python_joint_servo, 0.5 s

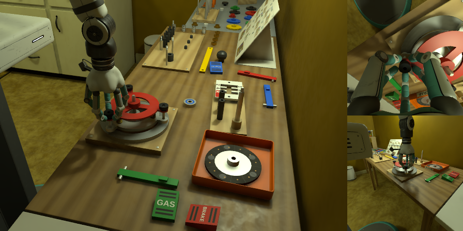R joints -10 25 135 0 19 0, 413 62 104, 0 0 -100, 98 18 0, 37, tips 0 -26 146, 26 -8 147, 15 21 147, -15 22 147, -24 -8 146. Torso joints 754. Camera 787 -616 613, -21 80 -56, 96 27 2
arm.servo_j([-0.174, 0.437, 2.363, -0.006, 0.339, 0.001])
arm.gripper.move(0.037)
arm.move_thumb(0.000, -0.026, 0.146)
arm.move_index(0.026, -0.008, 0.147)
arm.move_middle(0.015, 0.021, 0.147)
arm.move_ring(-0.015, 0.022, 0.147)
arm.move_little(-0.024, -0.008, 0.146)
torso.move(0.754)

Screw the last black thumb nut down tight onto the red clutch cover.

arm.servo_j([-0.172, 0.435, 2.365, -0.005, 0.339, -1.052])
arm.move_thumb(0.000, -0.027, 0.146)
arm.move_index(0.025, -0.008, 0.147)
